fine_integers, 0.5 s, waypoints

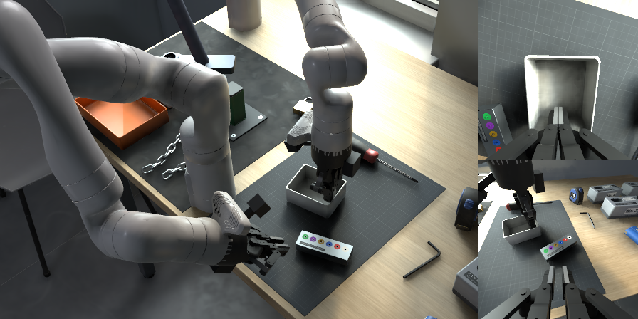R 204 -521 89, 62 45 -64, 59 -81 0, 11. L 301 -344 38, 0 0 -100, 46 89 0, 0. Camera 286 -1185 981, -13 69 -71, 99 11 -8
20397,-52077,8899,-25003,-8168,-11663,1100,30050,-34352,3837,7354,30540,-65,0

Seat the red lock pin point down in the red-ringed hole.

20378,-52088,8902,-25006,-8166,-11662,1100,29922,-34253,3121,7501,30521,-26,0
